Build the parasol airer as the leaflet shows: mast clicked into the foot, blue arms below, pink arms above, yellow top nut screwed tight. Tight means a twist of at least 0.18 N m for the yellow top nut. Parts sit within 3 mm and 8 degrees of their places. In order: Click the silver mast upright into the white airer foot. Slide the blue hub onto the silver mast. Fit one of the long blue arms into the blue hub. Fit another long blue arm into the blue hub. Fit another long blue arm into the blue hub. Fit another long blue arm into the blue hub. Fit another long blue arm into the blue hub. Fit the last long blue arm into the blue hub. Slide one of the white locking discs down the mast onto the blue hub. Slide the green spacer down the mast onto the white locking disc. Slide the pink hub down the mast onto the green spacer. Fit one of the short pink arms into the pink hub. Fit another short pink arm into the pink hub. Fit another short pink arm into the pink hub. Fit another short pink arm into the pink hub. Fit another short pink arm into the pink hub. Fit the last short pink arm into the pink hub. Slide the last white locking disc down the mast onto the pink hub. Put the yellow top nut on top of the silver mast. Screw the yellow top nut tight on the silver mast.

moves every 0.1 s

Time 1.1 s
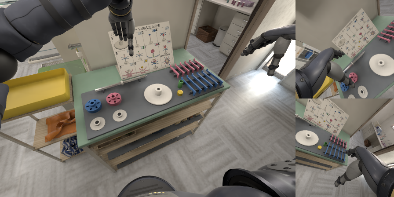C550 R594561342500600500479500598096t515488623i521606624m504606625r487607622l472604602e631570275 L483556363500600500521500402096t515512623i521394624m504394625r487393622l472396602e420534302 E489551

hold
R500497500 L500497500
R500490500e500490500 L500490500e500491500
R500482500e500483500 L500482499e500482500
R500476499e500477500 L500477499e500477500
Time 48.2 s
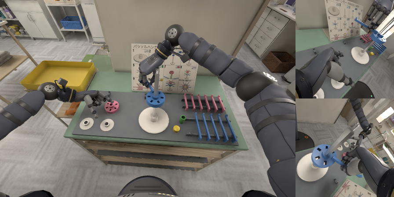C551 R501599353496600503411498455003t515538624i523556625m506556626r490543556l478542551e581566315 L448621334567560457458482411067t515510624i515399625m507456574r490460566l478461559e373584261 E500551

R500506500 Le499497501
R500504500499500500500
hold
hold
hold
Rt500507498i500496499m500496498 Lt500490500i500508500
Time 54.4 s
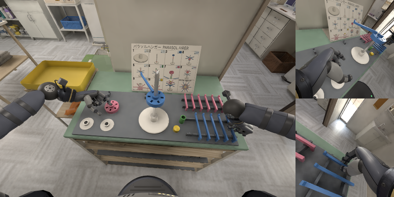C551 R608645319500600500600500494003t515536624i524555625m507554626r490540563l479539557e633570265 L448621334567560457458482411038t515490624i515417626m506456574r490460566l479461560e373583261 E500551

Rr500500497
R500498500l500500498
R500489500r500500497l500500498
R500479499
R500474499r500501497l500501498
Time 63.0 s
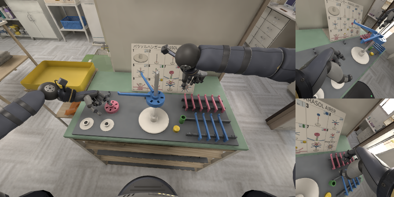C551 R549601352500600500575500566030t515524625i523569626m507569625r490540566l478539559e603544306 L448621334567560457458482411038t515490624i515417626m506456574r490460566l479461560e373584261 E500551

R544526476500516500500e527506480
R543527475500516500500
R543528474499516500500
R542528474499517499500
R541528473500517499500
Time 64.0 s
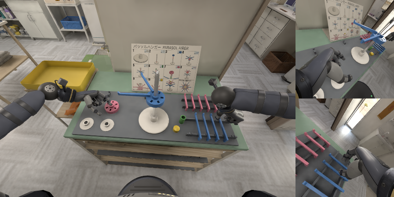C551 R592631324500600500600500506030t515524625i523569626m507569625r490540566l478539559e628556280 L448621334567560457458482411038t515490624i515417626m506456574r490460566l479461560e373584261 E500551

R523517483500514499500
R514510489500509499500
R506505495
hold
R500500500500500500500
hold
R500501500t500505500i500495500m500496500
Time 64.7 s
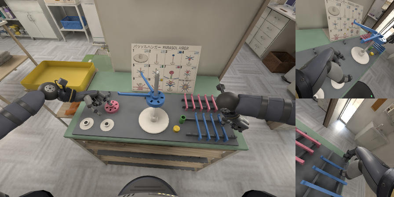C551 R598635320500600500600500494030t515524625i523569626m507569625r490540566l478539559e630558276 L448621334567560457458482411038t515490624i515417626m506456574r490460566l479461560e373584261 E500551

R500508500t500506500i500494500m500495500
R500515500t500506500i500494500
R500519500t500505500i500493500m500495500
R499519500t500505500i500494500m500495500
R499514500t500505500i500493500m500495500
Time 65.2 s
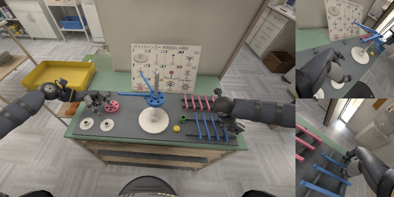C551 R598643320500600500600500494014t515532625i524560626m507562625r490540566l478539559e629561277 L448621334567561457458482411038t515490624i515417626m506456574r490460566l479461560e373584261 E500551

R500508500t500505500i500493500m500495500
R500504500t500505500i500493500m500495500
Rt500501500i500495499m500495500
Ri500498499m500495500
Ri499499498m500495500
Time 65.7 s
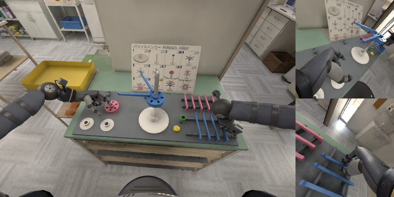C551 R598645320500600500600500494005t515533625i524552626m507555626r490540566l478539559e629562278 L448621334567561457458483411038t515490624i515417626m506456574r490460566l479461560e373584261 E500551

Rt500509498i500495499m499499499
Rt501515496i499493498m499498498r500500498l501500498
Rt502519494i498490497m499495497r500500497
Rt502519494m500494497l501500497
Ri497490496r500500497
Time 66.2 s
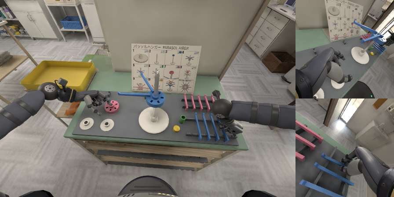C551 R598645320500600500600500494003t515535625i525552626m506554625r490540564l479539557e629562278 L448621334567560457458483411038t515490624i515417626m506456574r490460566l479461560e373584261 E500551

R501498500t502518494r500500497l501500498
R501489500r500500497l501500498e501494499
R500479500e504489496
R500475499i497493498m499496498r500500497l500500498e505488494
R500476499
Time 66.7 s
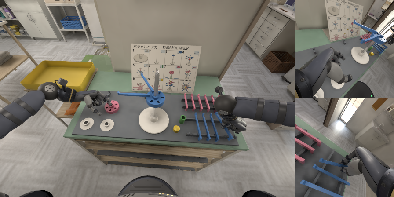C551 R598638320500600500600500494003t513534625i524549625m507554625r491540560l479539554e630559276 L448621334567560457458482411038t515490624i515417626m506456574r490460566l479461560e373584261 E500551

R500485500t505519494m499494497r500501497l500500498
hold
hold
Ri498490497r499501499l500501499
R499499500
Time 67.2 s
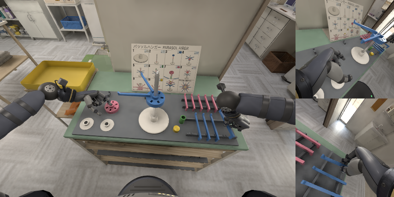C551 R598634320500600500600500494003t514535625i524552626m506555625r490541557l479540552e630557275 L448621334567560457458482411038t515490624i515417626m506456574r490460566l479461560e373584261 E500551

R496494502500497500500
R492488504500493500500t504518494r500501499l500501499
R484477507500487500500
R477467510500482500500
R472461512500479500500
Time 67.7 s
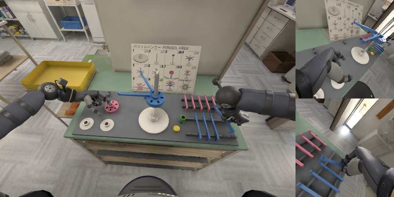C551 R591624323500600500599500512003t514535625i525551626m506555625r490542556l478541551e630555277 L448621334567561457458482411038t515490624i515417626m506456574r490460566l479461560e373584261 E500551

R470458512500479500500
R468457512500479500500e491481514
R466458511500480500500e490478516
R465459509500480500500t505519494r500501500l500501500e487470516
R464459507500480500500e486463514
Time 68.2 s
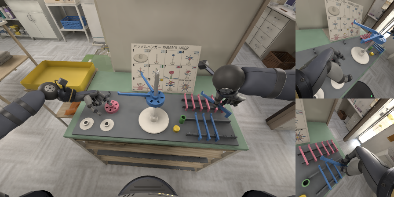C551 R575604328500600500589500546003t514535625i525551626m506555625r490542556l478541551e624543285 L448621334567560457458482411038t515490624i515417626m506456574r490460566l479461560e373584261 E500551

R463459505500481500500e484463513
R462460502499481500500e482463511
R461462499499480501500e482467508
R460463496500479501500e483474507
R458466493500479500500e482478509
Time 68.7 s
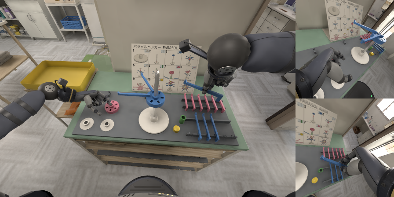C551 R553580329500600500563500578003t514535625i525551626m506554625r490543556l478542551e615525291 L448621334567560457458482411038t515490624i515417626m506456574r490460566l479461560e373584261 E500551

R457470490500478500500e480479509
R455474488500478501500
R455478486500477501500t506519493
R454484485500476500500
R454490484500474500500
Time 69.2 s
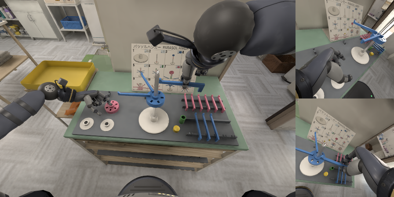C551 R528567322501600500524499597003t515535625i525551626m506554625r490543556l478542551e603516297 L448621334567561457458482411038t515490624i515417626m506456574r490460566l479461560e373584261 E500551

R454497485499473501500e479495512
R455505487499472501500e480502514
R458514490500471501500e482515519
R462522494500471501500
R469531499500471501500
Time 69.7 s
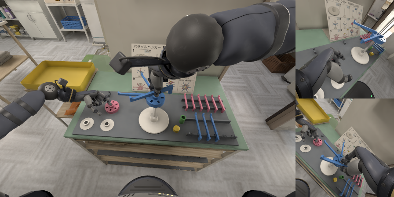C551 R505571316501600500472500596003t515535625i525551626m506554625r490543556l478542551e592519305 L448621334567561457458483411038t515490624i515417626m506456574r490460566l479461560e373584261 E500551

R476537503501471501500
R484540508502473502500
R491539511502476502500
R496531510502483502500
R499520507502489501500
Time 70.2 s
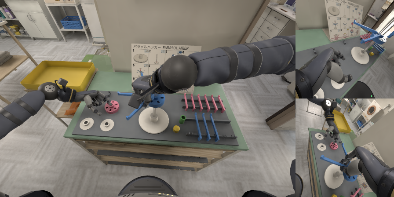C551 R496590319499600502432497573003t515535625i525551626m506554625r490543556l478542551e594536310 L448621334567561457458482411038t515490624i515417626m506456574r490460566l479461560e373584261 E500551

R500510504501495501500t506519493i496490496
hold
hold
hold
R500502500499501499500i498492497m500495498
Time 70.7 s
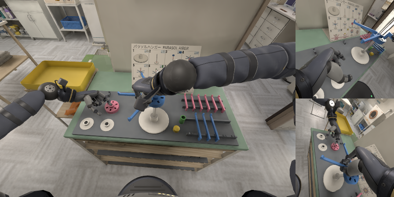C551 R496593320498600503429496570003t515534625i524550626m506554625r490543556l478542551e595539310 L448621334567561457458483411038t515490624i515417626m506456574r490460566l479461560e373584261 E500551

R500504500498502498500e495497502
R500504500e496497501
R500504500
R500504500
R501505500
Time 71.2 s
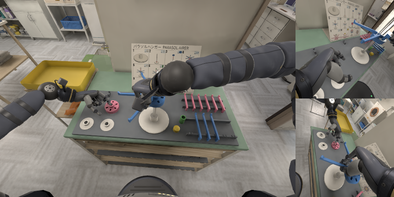C551 R496594320499600501430499571003t515534625i525550626m507554625r490543556l478542551e594538310 L448621334567560457458482411038t515490624i515417626m506456574r490460566l479461560e373583261 E500551

R501505500
R500505500
R499503500
hold
hold
